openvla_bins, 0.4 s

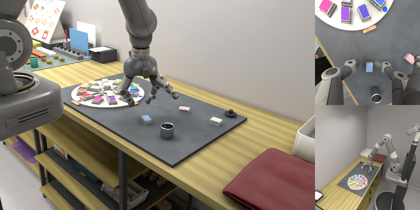R -62 -19 1022, -4 82 56, 94 -16 30, 39, tips 0 -32 176, 30 124 157, 0 30 178, -30 124 157. Base. Camera 492, 4 -91 -41

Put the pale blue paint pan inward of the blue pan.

146 152 115 128 126 127 65 128 128 128 128 128 128 128 128 128 128 128 128 128 128 128
